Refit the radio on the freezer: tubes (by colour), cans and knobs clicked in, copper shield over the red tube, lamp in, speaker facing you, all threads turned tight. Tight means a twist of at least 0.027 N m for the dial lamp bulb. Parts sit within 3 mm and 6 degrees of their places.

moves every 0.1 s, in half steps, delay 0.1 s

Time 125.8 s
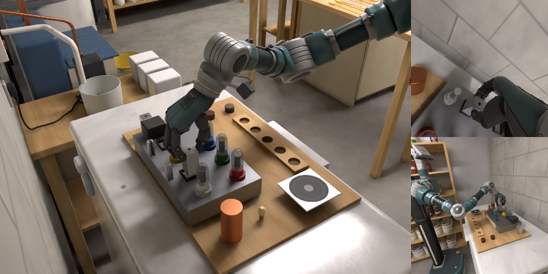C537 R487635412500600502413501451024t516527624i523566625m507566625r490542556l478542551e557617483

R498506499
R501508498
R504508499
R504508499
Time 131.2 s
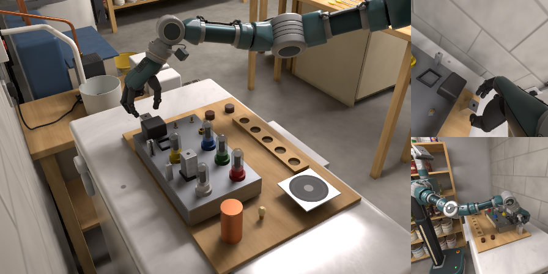C537 R454643471501600500413501450044t515517624i523576625m506577625r490540566l478539560e554606498

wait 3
R504498499
hold
hold
R504514499
R504532501t501508500i500497500m500497500r500500499l501500499
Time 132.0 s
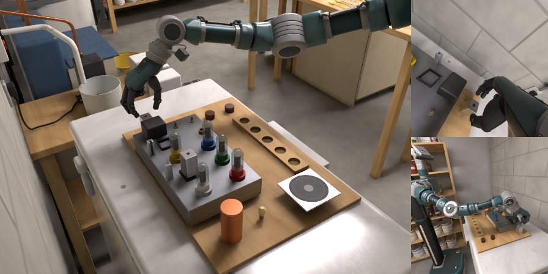C537 R454643471500600500413500451044t515517624i523576625m506577625r490540566l478539560e554606498

R504540499t500502500i501498500m500499500r500500501l501500500
R504530499t500504500i501496500m500496500
R505516497t499503500i500496500m500496500r500500501
Ri500495500
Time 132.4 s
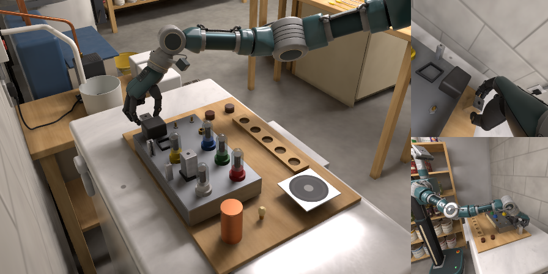C537 R454650471501600500413501451037t515521624i524573625m506574625r490540566l479539560e555608497

Ri500495500m500496500
R503498499t500503500i500495500m500496500
Ri500495500m500496500
Rt500503500i500498500m500496500
